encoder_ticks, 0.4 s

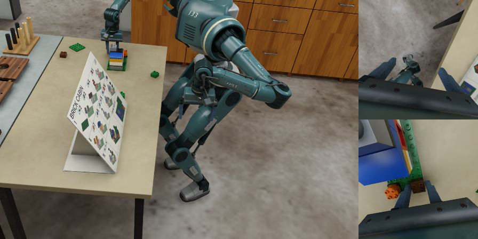R joints 93 76 -118 116 -100 68 -27, 358 -356 787, -1 1 -100, 93 -37 -1, 38. L joints -48 68 60 134 86 -108 92, 249 419 924, -1 0 -100, 92 -40 -1, 110. Torso joints 344. Base. Camera 819 1332 1802, -37 -67 -64, -91 40 10
3103,2915,708,3366,907,2816,1744,38,1503,2823,2733,3572,3029,822,3094,110,344,0,0,2048

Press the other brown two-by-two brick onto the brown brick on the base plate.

3118,2926,721,3377,919,2839,1739,38,1502,2822,2732,3572,3029,823,3093,110,344,0,0,2048
